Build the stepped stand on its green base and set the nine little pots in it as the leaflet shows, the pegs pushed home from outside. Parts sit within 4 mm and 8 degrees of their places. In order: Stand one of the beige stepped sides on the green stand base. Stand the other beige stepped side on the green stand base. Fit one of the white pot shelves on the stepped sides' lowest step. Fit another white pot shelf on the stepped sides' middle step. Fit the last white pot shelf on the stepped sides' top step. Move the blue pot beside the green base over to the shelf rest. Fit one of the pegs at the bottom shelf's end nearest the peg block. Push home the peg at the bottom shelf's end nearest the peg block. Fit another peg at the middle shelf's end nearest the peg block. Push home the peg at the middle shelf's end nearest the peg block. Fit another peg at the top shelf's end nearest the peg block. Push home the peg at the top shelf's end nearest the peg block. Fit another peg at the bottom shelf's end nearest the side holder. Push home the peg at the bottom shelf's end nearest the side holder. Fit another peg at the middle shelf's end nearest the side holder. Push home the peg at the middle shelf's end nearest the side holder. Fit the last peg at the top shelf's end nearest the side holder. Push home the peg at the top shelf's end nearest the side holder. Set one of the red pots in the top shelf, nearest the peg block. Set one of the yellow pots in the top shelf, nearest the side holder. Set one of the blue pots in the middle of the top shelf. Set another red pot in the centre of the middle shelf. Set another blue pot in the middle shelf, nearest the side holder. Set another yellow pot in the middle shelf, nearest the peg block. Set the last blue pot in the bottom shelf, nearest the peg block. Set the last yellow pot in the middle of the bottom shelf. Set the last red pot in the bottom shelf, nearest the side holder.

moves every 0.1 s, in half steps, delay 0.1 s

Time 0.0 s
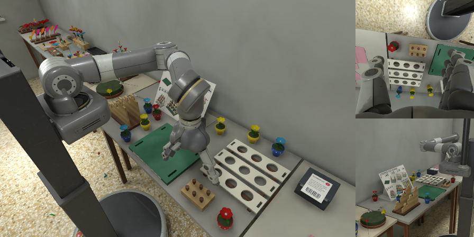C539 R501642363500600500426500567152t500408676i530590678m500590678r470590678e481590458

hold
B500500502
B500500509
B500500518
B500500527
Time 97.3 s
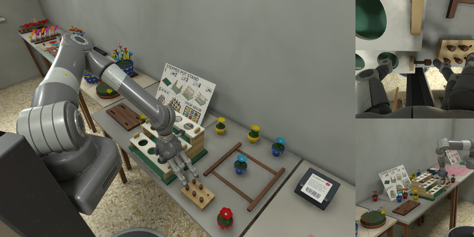C539 R480698405506600494567491427097t500439676i530624657m500559679r470622659e401574442

hold
hold
R498500501t500508500m500493500r500502498
R499500502t500512500m500489500
R497500503m500489500
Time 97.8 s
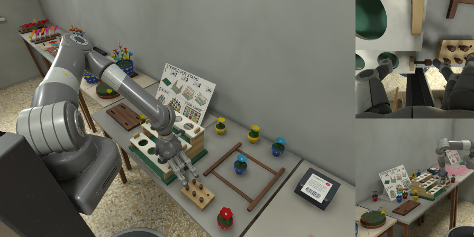C539 R480698406506600494568491427091t500442676i530624657m500556679r470622659e401574442

R497498503t500508500m500495500
R497498503t500499500m500500499
R499500502t500504500i500498502m500491499r500502498
R497500503t500513499i500493506m500477497r500499501
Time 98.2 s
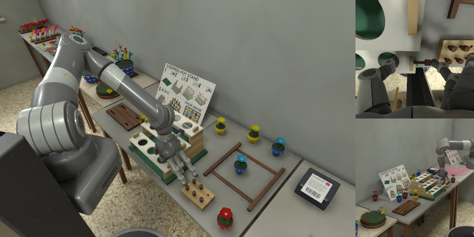C539 R479698406506600494568491427081t500448676i530624657m500552678r470621660e400573441

R497500503t500522496i500493506m500465493r500495504
R495500505t500523496i500492506m500463492r500493506e491504498
Rt500527494i500492506m500464490r500492506
Rt500528494i500492506m500469492r500492506
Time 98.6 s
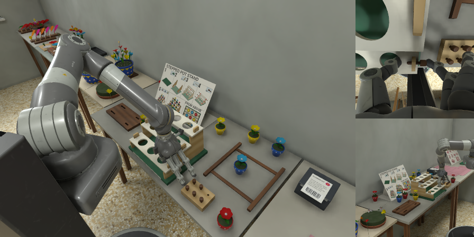C539 R478698407506600494567491427055t500457675i530616664m500535676r470616665e399574441

Rt500528494i500492505m500471492r500493505
Ri500492505
Rt500525493i500492505m500468490r500498501
Rt500524494i500492505
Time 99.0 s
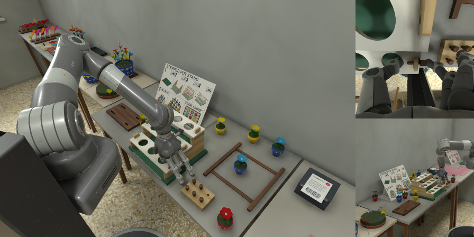C539 R478698407506600494568491427053t500460675i530607670m500537677r470608670e398574441

Rt500520495m500472492r500499500
Rt500509499i500500499m500488498r500501500
Rt500499500i500505497m500501500
Rt500498500m500502500
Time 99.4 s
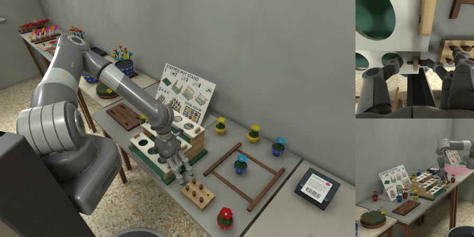C539 R478698407506600493568491427055t500459676i530601674m500537678r470608670e398574441

Rt500498500m500503500
Rt500497500m500503500
Rt500494500i500508495m500507500r500506495
Rt500493499i500513491r500509493
Rt500496500i500513490r500513490
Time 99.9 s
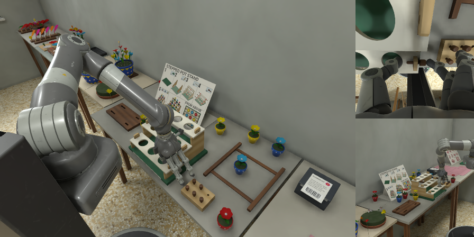C539 R479698407506600494568491427063t500455676i530607670m500542678r470609670e398574441

Ri500511491r500511491
Ri500507494r500507494
R500486500i500505496r500504496
R500468500
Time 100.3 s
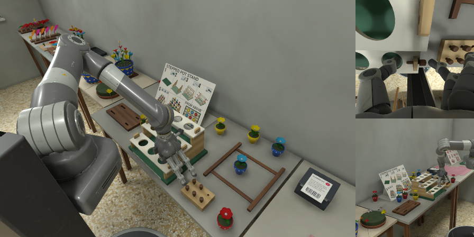C539 R479698407506600494567491427071t500451676i530622659m500546678r470622659e398574441

R498460501
R500462500r500501499
R500476500
hold
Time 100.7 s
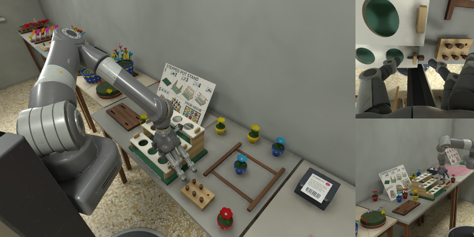C539 R478690407506600494568491427071t500451676i530624657m500546678r470624657e397567440

hold
R510480491493490498500t500503500m500498500
R519462480487478497500t500511500m500489500
R526470468481468497500t500512500m500488501
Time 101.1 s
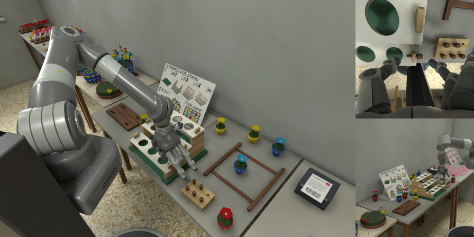C539 R479687406507599492570489429071t500451676i530624657m500546678r470624657e396565439

R534488459475460499500t500512500m500488500e497522505
R540500458471456500500t500512500m500488500e500536508
R540506456469456500500t500512500m500489500
R541508453468456503500t500506499i500498501m500491498r500498502
